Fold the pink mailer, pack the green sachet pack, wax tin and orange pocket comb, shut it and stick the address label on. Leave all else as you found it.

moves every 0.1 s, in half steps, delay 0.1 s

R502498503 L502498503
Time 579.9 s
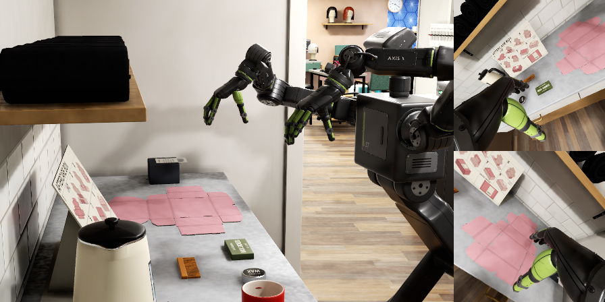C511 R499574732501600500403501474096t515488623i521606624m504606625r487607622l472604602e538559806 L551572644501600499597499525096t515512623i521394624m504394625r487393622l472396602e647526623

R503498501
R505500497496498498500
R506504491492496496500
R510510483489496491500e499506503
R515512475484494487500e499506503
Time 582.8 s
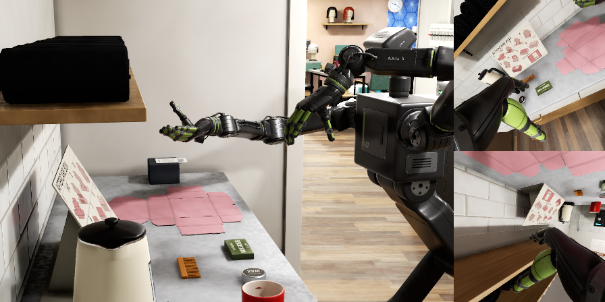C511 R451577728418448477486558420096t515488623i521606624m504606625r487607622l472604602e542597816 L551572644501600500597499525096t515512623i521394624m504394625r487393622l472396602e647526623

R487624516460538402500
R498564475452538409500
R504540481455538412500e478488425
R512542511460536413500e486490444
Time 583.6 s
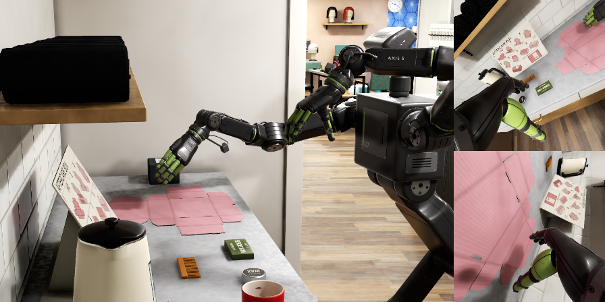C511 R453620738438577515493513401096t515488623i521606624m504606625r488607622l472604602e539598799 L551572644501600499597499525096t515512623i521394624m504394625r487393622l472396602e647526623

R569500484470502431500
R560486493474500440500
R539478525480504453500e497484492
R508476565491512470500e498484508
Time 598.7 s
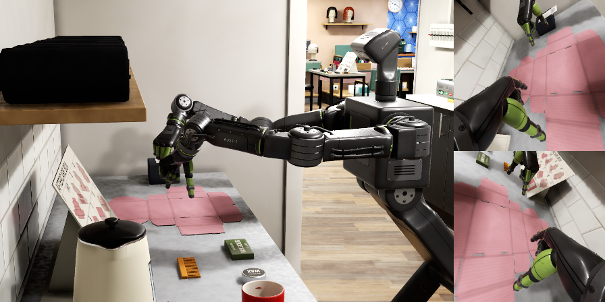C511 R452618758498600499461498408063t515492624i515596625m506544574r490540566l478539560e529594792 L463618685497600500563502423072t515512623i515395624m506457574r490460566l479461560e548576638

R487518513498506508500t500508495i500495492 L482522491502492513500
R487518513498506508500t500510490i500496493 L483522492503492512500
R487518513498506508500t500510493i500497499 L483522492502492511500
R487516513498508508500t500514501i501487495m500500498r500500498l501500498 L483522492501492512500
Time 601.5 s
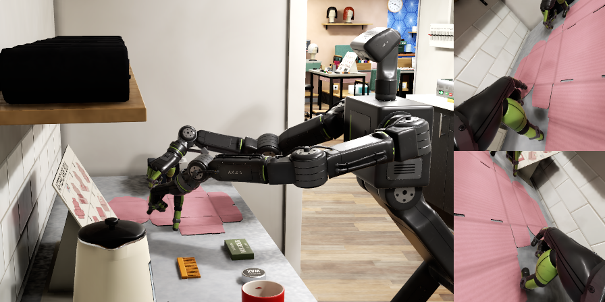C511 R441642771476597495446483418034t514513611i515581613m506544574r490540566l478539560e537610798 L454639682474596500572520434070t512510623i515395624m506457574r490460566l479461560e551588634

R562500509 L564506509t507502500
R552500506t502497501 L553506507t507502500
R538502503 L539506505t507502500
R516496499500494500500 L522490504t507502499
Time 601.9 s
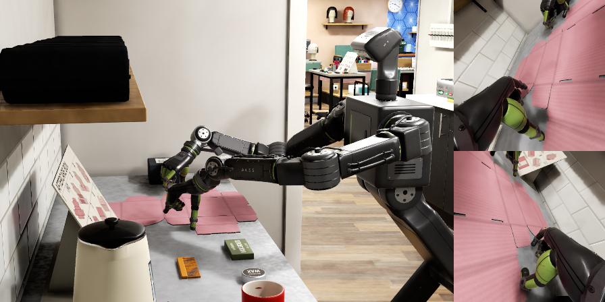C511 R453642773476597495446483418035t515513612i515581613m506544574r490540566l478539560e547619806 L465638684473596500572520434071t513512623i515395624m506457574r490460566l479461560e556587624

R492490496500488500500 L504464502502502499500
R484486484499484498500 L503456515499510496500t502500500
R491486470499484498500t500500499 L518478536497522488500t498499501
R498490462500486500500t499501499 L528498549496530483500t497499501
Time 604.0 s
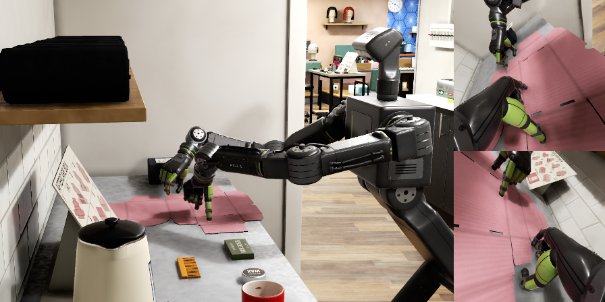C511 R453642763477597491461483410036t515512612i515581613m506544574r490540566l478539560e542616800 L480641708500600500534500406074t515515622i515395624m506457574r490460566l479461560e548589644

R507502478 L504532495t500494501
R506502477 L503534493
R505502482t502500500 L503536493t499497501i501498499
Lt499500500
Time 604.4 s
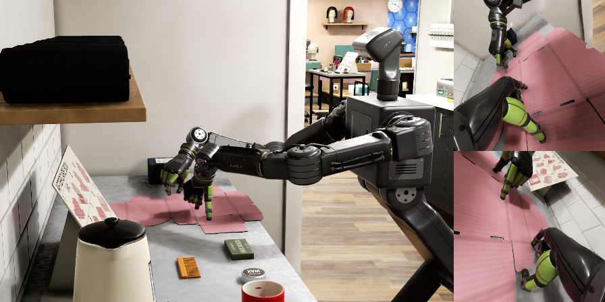C511 R454642759477597492462483409038t513510613i515581613m506544574r490540566l478539560e542617799 L480641708499600501534501406073t515514621i515395624m506457574r490460566l479461560e548589644

L504534495t499502499
Rt505502500
Rt506503500 Lt499501500i502496499
Rt506503499 Lt499500501
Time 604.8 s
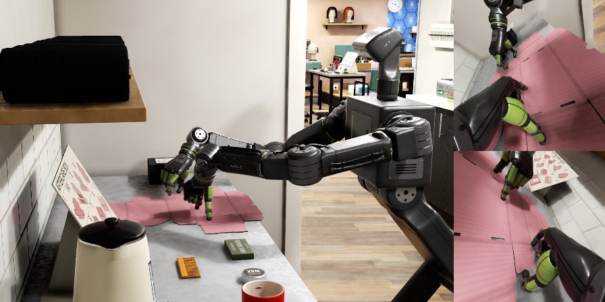C511 R454642759477597492462483409038t512510613i515581613m506544574r490540566l478539560e542617800 L480641709499600502534502406074t515516620i515397624m506457574r490460566l479461560e548589643

Rt507504499 Li502495498
hold
Rt507504499 Lt499499500i502495498
R503502486t508504499
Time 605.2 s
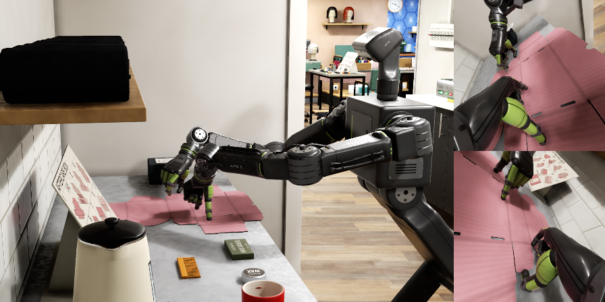C511 R454642760477597492462483409037t513511612i515581613m506544574r490540566l478539560e542617800 L480641709499600501534502406075t515517620i515397624m506457574r490460566l479461560e548589643

R501498484497498499500t508504498 Lt499500500i502494498
R503490483497496499500 Li502493498
R505482482497494499500t508505498
R505472479500494500500t509506498 Lt498499500
R506468477500492500500
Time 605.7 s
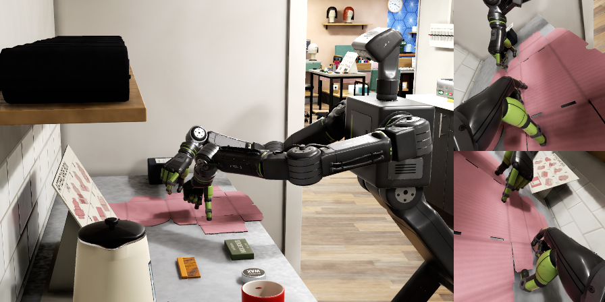C511 R455640759477597491465483408037t514510612i515581613m506544574r490540566l478539560e541615799 L480642709499600501534502406079t515518620i516393623m506457574r490460566l479461560e548589643

R509464470497490499500t508506497
R510464462496488498500
R511468456499486498500 Li501498500
R512480450499486498500
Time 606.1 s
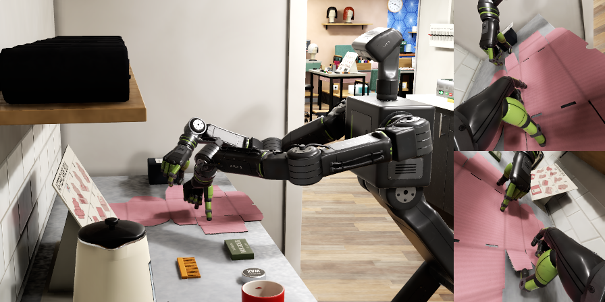C511 R456632756478597489472483406036t515512611i515581613m506544574r490540566l478539560e538612798 L480642709499600501535501406078t514518619i515392623m506457574r490460566l479461560e548589643

R513490448499488498500 Lt499499501i502500500
R512500450499488498500 Li502500500
R512506453497486499500t504499503 Li502500500
R512512453497486499500t502497504 Li501500500
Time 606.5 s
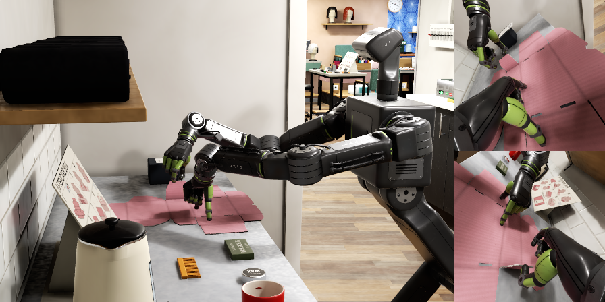C511 R458627746479597487482484403030t519518608i515581613m506544574r490540566l478539560e536610794 L480642709499600501535501406078t514518620i515393623m506457574r490460566l479461560e548589644

R511518456500486500500t501495504 Lt499498500
R512526460500486500500t500493503 Li501501500
R511534466500486500500t499491503 Li502501501
R509538470500486500500t499493502 Lt499500501
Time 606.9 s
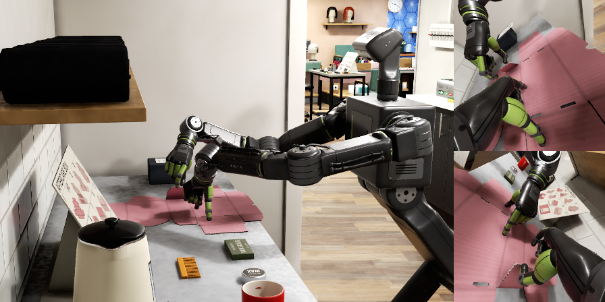C511 R461630736481597485492483402031t520516611i515581613m506544574r490540566l478539560e535611789 L480642709499600501534502406078t514518619i515393623m506457574r490460566l479461560e548589644

R506538477500486500500t498496501
R504528485498490501500t498498500 Lt499499501i502502501
Rt497499499
R497480507499504498500t497500499 Lt499497501
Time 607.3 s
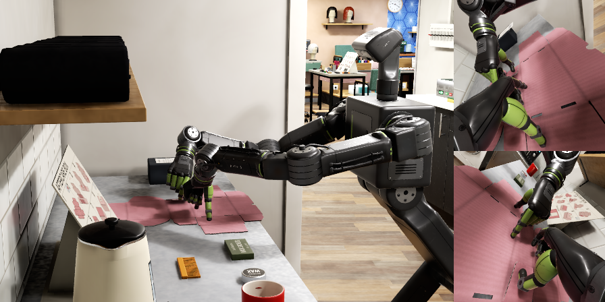C511 R463638731483597483502483402038t518509613i515581613m506544574r490540566l478539560e535612785 L480642709499600501534501406079t514519620i515393623m506457574r490460566l479461560e548589644

R494450516499512496500t497501499 Li501503501
R492434524499518496500
R495434532499520496500t499502500 Lt499498501
R503450551498522494500t501502500 Li501504502
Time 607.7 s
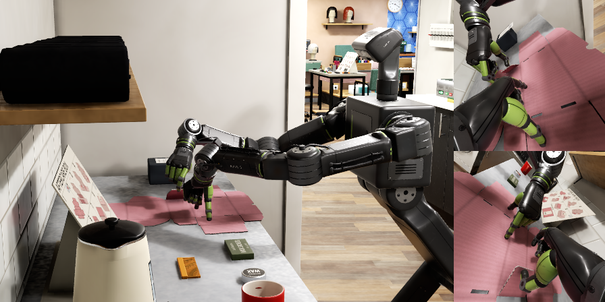C511 R461628736484597484492482402038t514510612i515581613m506544574r490540566l478539560e534609789 L480642709499600501534502406079t515518620i515392623m506457574r490460566l479461560e548589644

R515474575499522491500 Li501505502
R524492588498520489500
R526496591496518491500
R527500593496518491500 Li502506502
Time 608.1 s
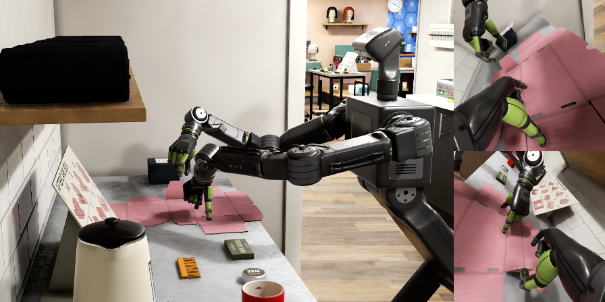C511 R465622753487598485475482405036t515512612i515581613m506544574r490540566l478539560e539611801 L480642709499600501534502406079t515519620i515393623m506457574r490460566l479461560e548589644

R526500591499518491500
R526508588499516491500
R527522586497512492500 Li501506502
R525538580499508496500 Li501507502
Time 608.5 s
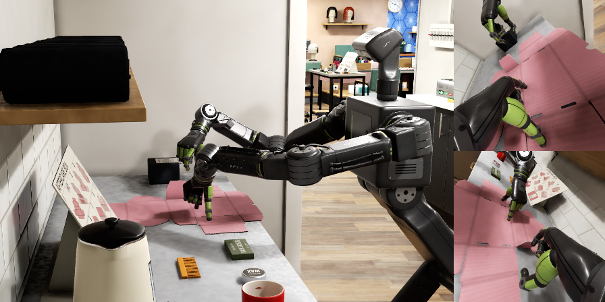C511 R471624773491598484462482409036t515512612i515581613m506544574r490540566l478539560e548614813 L480642709499600502534502406079t515519619i515393623m506457574r490460566l479461560e548589644

R525552572501504497500
R521558556 Li502508502
R515556540 Li502509503
R509546520 Lt499497501i502511503
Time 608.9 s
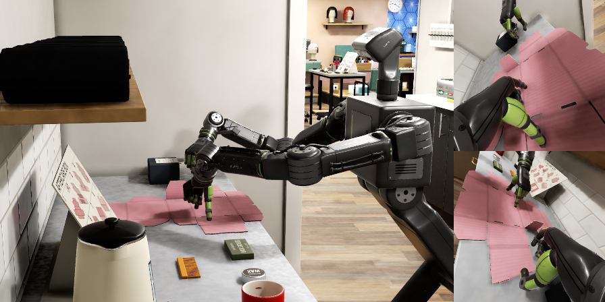C511 R476636788493598484459482411036t515512612i515581613m506544574r490540566l478539560e556618819 L480642709499600502534502406079t514519619i515393623m506457574r490460566l479461560e548589643

R503536505 Li502513504
R501522497 Lt499497501i502514504
R499508496 Lt499498501i502515504
hold
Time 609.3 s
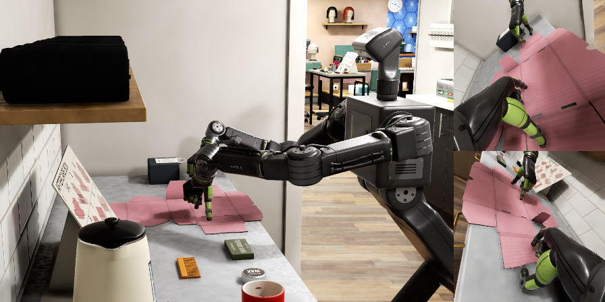C511 R477642790493598484459482410036t515512611i515581613m506544574r490540566l478539560e557620819 L480642709499600502534503406079t514520619i515394623m506457574r490460566l479461560e548590643

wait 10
Rt499500501
R499502496
R501502487
R503502479
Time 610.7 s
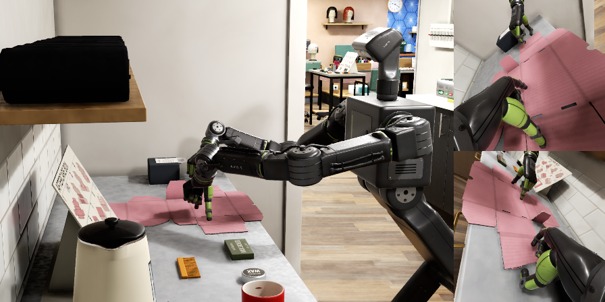C511 R477642789493598484459482410036t515512612i515581613m506544574r490540566l478539560e557620819 L480642709499600502535503406079t514520619i515394623m506457574r490460566l479461560e548590643

R503502476t501500501e506502501
R503502476
Rt504503500
R501504484t506504499
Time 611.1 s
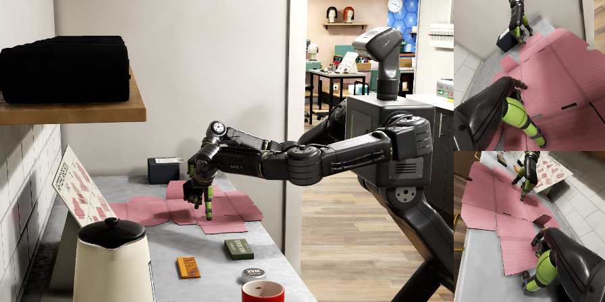C511 R477642787492599485459483410039t510508613i515581613m506544574r490540566l478539560e558620820 L480642709498600502534503406079t514520619i515395623m506457574r490460566l479461560e548590643

Rt507505499
Rt508506498
Rt508506498
Rt509507498
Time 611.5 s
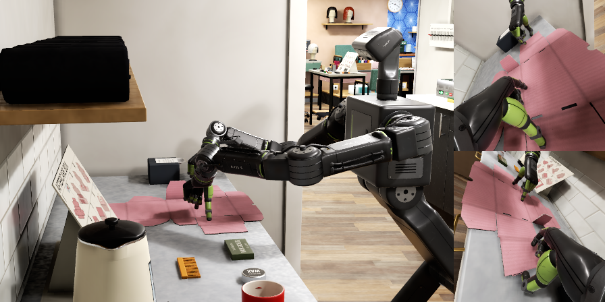C511 R477642786492599485459483410039t511509613i515581613m506544574r490540566l478539560e558620820 L480642709498600503534503406080t514521618i515395624m506457574r490460566l479461560e548590643

Rt507505498
Lt501496502
Rt507505498
R501502487t507505498
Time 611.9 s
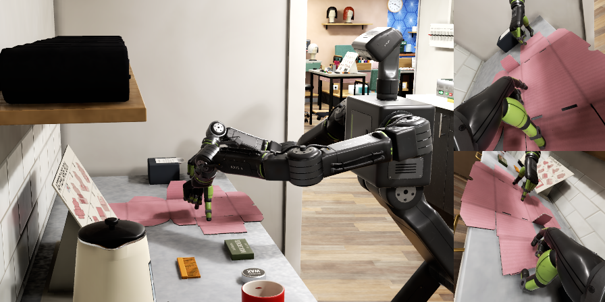C511 R477642786492599485460483410036t514511611i515581613m506544574r490540566l478539560e558620819 L480642709498600503534504406080t513521618i516396624m506457574r490460566l479461560e548590643

hold
hold
Lt501497502
Rt507506499 Lt502497502
Lt502496502
Lt502495502
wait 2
R505500489499504498500 Li501513503
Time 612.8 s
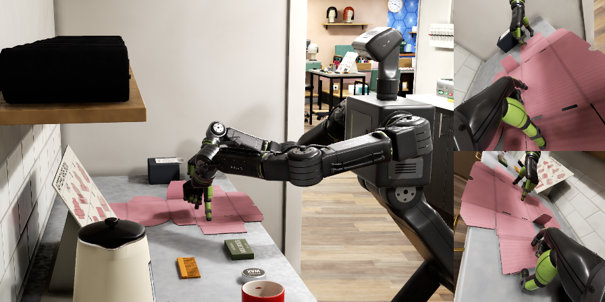C511 R477642786492599485460483410036t515511611i515581613m506544574r490540566l478539560e558620819 L480642709498600503534504406080t514521618i516396624m506457574r490460566l479461560e548590643

R506498491 Lt502496502
R504492492
R503486491498502501500
R502480489 Lt503496502
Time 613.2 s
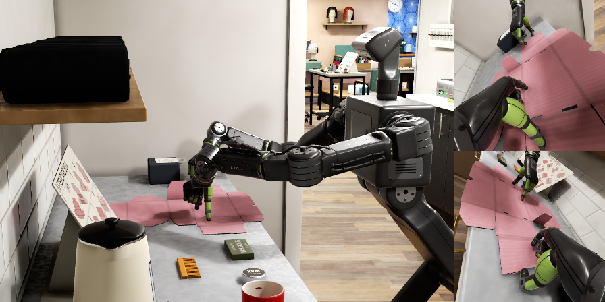C511 R478642786493599485458484411036t516511611i515581613m506544574r490540566l478539560e558620820 L480642709498600504534504406080t513521618i516396624m506457574r490460566l479461560e548590643

R503476486t506507499 Li500512503
R502468482
R503466476 Li500512503
R504464471 Lt504496503
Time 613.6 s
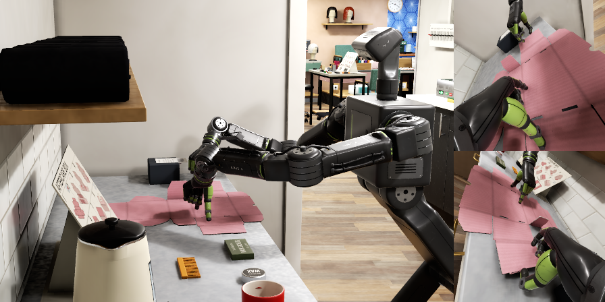C511 R478636785492599485458483411036t516511612i515581613m506544574r490540566l478539560e557618820 L480642709498600504534504406079t513521617i516397624m506457574r490460566l479461560e548590643

R505466465t505507499
R505470458
R506478452 Lt504494503
R507486449
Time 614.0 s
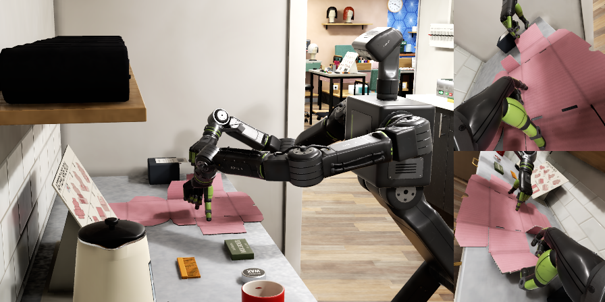C511 R479628779492599486458484411035t516513611i515581613m506544574r490540566l478539560e555617819 L480642709498600504533504406080t513522618i515397624m506457574r490460566l479461560e548590643

R507496449 Lt505495503
R507504449t503503502
R507510449
R506514452497500499500t499498503
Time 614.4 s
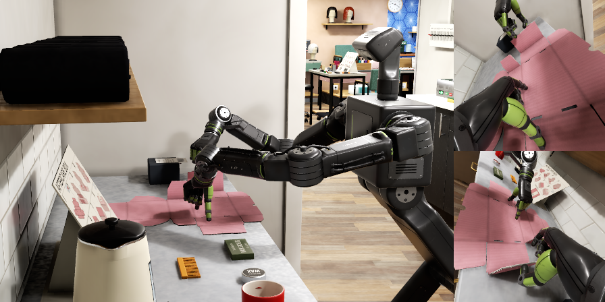C511 R481625770492599485458483411029t520518609i515581613m506544574r490540566l478539560e554618817 L480642709498600503533504406079t513521618i515396624m506457574r490460566l479461560e548590643

R506516462t498495503 Lt506495503
R503512479t497493503
R501498494t497494502
R507468507500504500500t497496501
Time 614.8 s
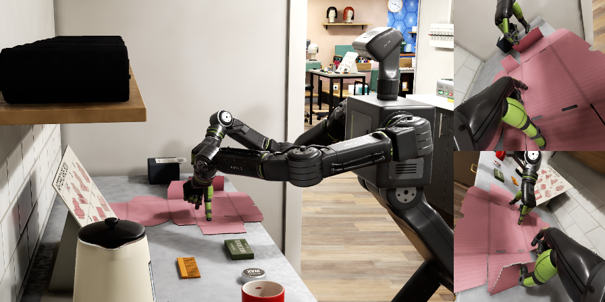C511 R482628763493599485458483411033t518515613i515581613m506544574r490540566l478539560e554620814 L480642709498600503533504406080t514521618i516396624m506457574r490460566l479461560e548590643

R520450508500510500500t497497500
R541464496498520501500t498499499
R561490483500530500500 Lt505495502
R566502477500534500500t501501499 Lt505496502
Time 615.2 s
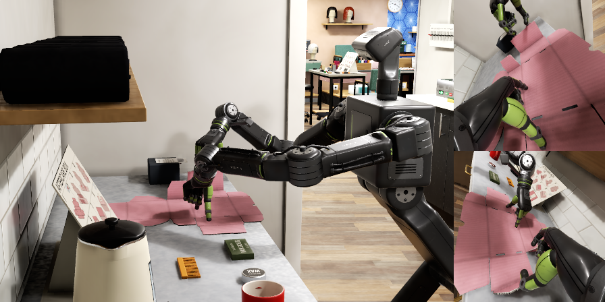C511 R488620763491598485448483416037t514510613i515581613m506544574r490540566l478539560e558621819 L480642709498600503533504406080t514521618i516397624m506457574r490460566l479461560e548590643

R567504474500534500500t501501499e546530510
R567506474498534501500t501501499e542530505 Li500512503
R565514470497532502500e543534500
R562528460493530507500
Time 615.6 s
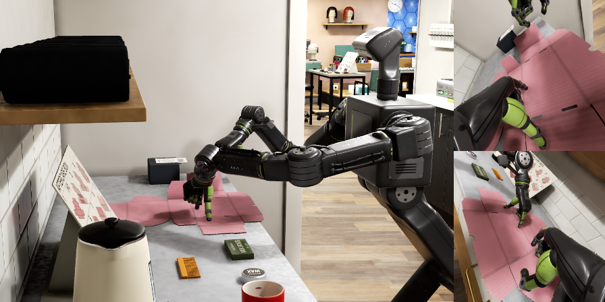C511 R501621759486598488430482431036t515511612i515581613m506544574r490540566l478539560e566626821 L480642709498600504533504406080t514521618i515397624m506457574r490460566l479461560e548590643

R555540450490526514500
R549550445486520519500
R540556446486516522500
R528558459490512517500
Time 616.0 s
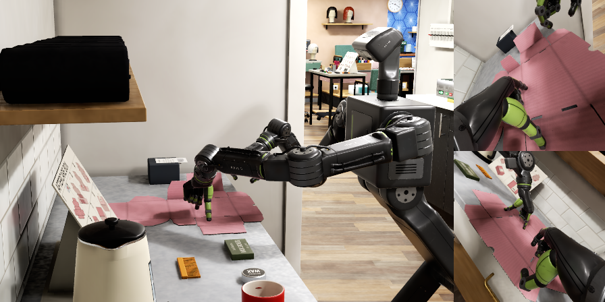C511 R514629749474595484420470448036t515512612i515581613m506544574r490540566l478539560e581638816 L480642709498600503533504406079t514521618i515397624m506457574r490460566l479461560e548590643

R515558475493506512500
R502556489
R497546495
R496526498
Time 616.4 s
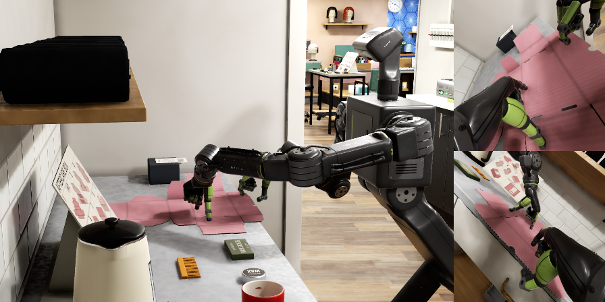C511 R518643743464591480421459455036t515512612i515581613m506544574r490540566l478539560e600645811 L480642709498600503533504406079t514521618i515397624m506457574r490460566l479461560e548590643

hold
Lt506496502
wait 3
R496500501 Li501512503
R493502500
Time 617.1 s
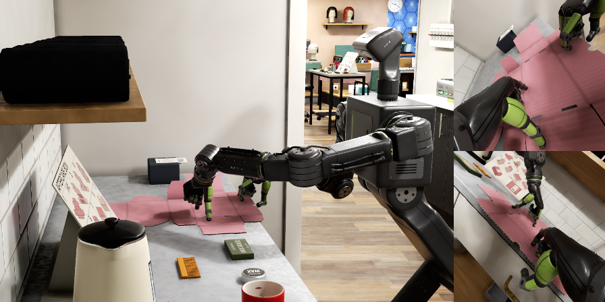C511 R517645742464591480421459454036t515512612i515581613m506544574r490540566l478539560e601645811 L480642709498600503533504406079t514521618i515397624m506457574r490460566l479461560e548590643

hold
hold
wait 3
Lt506497503
hold
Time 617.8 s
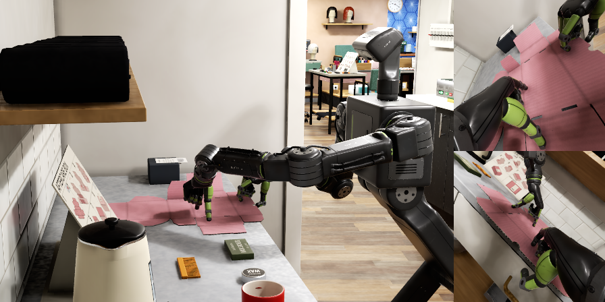C511 R517645743464591480421459454036t515512612i515581613m506544574r490540566l478539560e601645811 L480642709498600503533504406079t514521618i515396624m506457574r490460566l479461560e548590643

Lt507496503
Lt507495502
hold
Li501512503
hold
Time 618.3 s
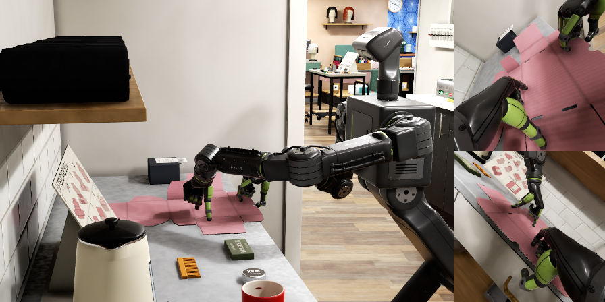C511 R517645743464591480421459454036t515512612i515581613m506544574r490540566l478539560e601645811 L480642709498600503533504406079t515521618i515397624m506457574r490460566l479461560e548590643

Lt506496502
hold
Lt505496502
hold
Lt504496502
hold
Lt504496502
hold
Lt503496502
hold
hold
Lt504496503
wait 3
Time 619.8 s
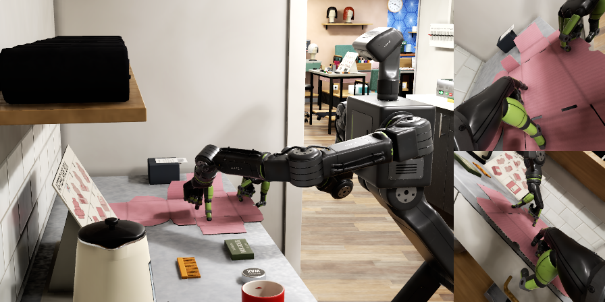C511 R517645743464591480421459454036t515512612i515581613m506544574r490540566l478539560e601645811 L480642709498600503534504406079t514521618i515397624m506457574r490460566l479461560e548590643

hold
Lt504495502
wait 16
R484500494500502500500 L504534492
R472498490 L504536492
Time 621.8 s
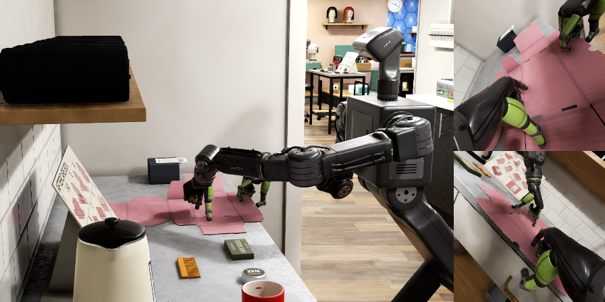C511 R516645742464591480421459455036t515512612i515581613m506544574r490540566l478539560e601645811 L480642709498600504534504406078t514520617i515396624m506457574r490460566l479461560e548590643

R466500489499502498500 L503538493i502512503
R468498493
R481486496 L505538494
R491472497502502499500
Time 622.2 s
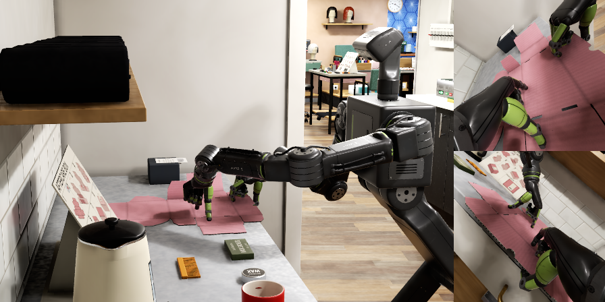C511 R510644741465591480420459456036t515512612i515581613m506544574r490540566l478539560e595646808 L480642709498600504534504406079t515520617i516396624m506457574r490460566l479461560e548590643

R486458497504502492500 Li501512503
R477450494509500484500
R467450494511500480500
R457454493510500479500t499503500
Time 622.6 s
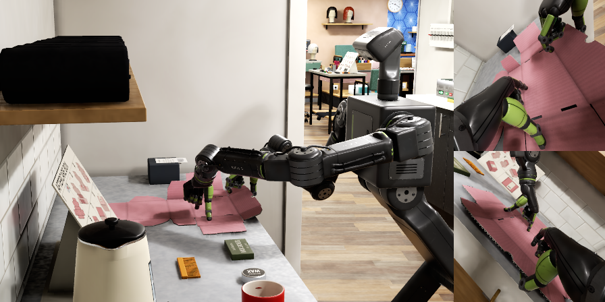C511 R507635740473595486416470454038t516509612i515581613m506544574r490540566l478539560e577643804 L480641709498600503534504406079t514520617i515397624m506457574r490460566l479461560e548590643

R447462490509500482500t499504499
R442470489509500484500
R443482491505500489500t498504499
R443492491502500496500t498504499
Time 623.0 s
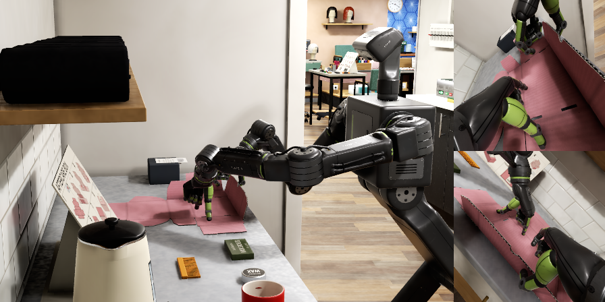C511 R496629738484598491414482453037t516510612i515581613m506544574r490540566l478539560e560636797 L480642709498600504534504406079t515520617i515396624m506457574r490460566l479461560e548590643

R447504493
R449512493t498504498
R459518494
R468522495
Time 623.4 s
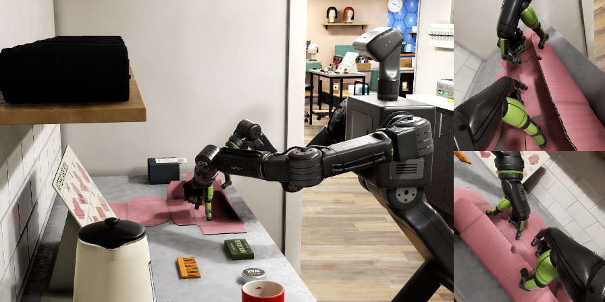C511 R486631737485598492414483453035t515512611i515581613m506544574r490540566l478539560e556634794 L480642709498600504534504406079t515520617i515396624m506457574r490460566l479461560e548590643

R474522498t498503499
R477524499
R476530497t497503500
R475532495
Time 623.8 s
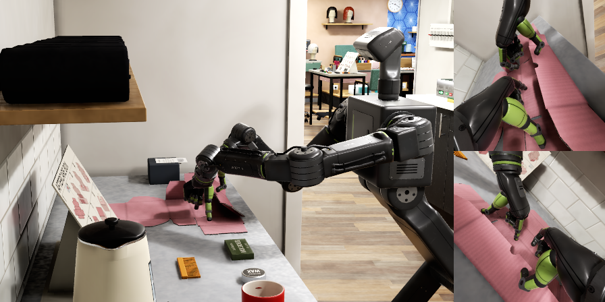C511 R483633736485598492414483453036t516511610i515581613m506544574r490540566l478539560e555634794 L480642709497600503534504406078t514520618i513396624m506457574r490460566l479461560e548590643

R479530497500500500500 Li504513503
Rt497504502 Li506513503
R486528497
Rt496505502 Li507513504
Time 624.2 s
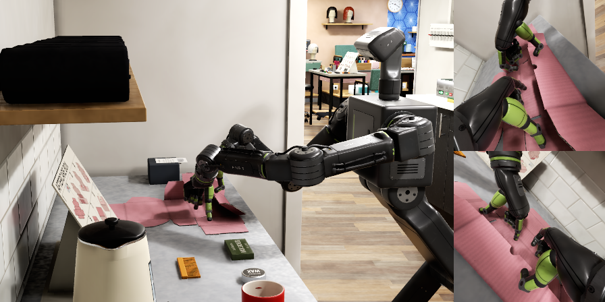C511 R482634736485599492413483453037t516511610i515581613m506544574r490540566l478539560e554634793 L480642709497600503535504406078t515520618i512396623m506457574r490460566l479461560e548590644

L504538495i507513504
Rt496506503 Li507513504
Rt496507503 Li507513504
Li508514504
hold
